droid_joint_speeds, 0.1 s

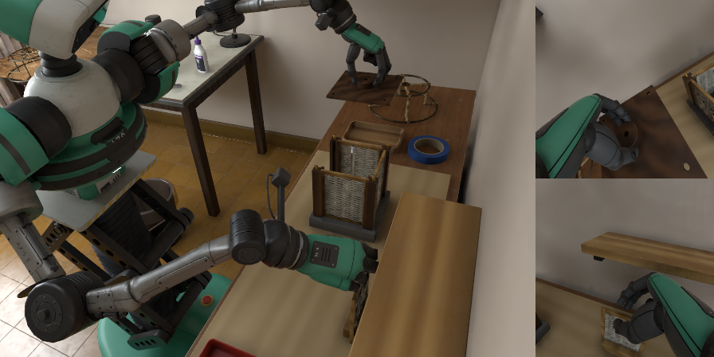R joints 55 23 -35 85 -137 57 -140, 670 -55 974, 16 53 -83, 98 1 19, 20, tips 15 29 124, 23 64 125, 7 65 125, -10 40 66, -21 39 60. L joints 126 79 -107 95 83 -65 23, 551 438 1064, 1 0 -100, -100 -9 -1, 37, tips 15 -20 125, 24 -72 126, 6 -73 126, -10 -43 57, -21 -41 52. Torso joints 243. Base. Camera 771 -498 1533, -39 67 -63, 90 43 -10

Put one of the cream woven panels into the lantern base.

[0.01, -0.01, 0.00, 0.00, -0.01, 0.00, 0.01, 0.78, 0.000, 0.000, 0.000, 0.000, 0.000, 0.000, 0.000, 0.000, 0.000, 0.000, 0.000, 0.000, 0.000, 0.000, 0.000, 0.00, 0.00, 0.00, 0.00, 0.00, 0.00, 0.00, 0.77, 0.000, 0.000, 0.000, 0.000, 0.000, 0.000, 0.000, 0.000, 0.000, 0.000, 0.000, 0.000, 0.000, 0.000, 0.000, 0.000, 0.000, 0.000, 0.00]
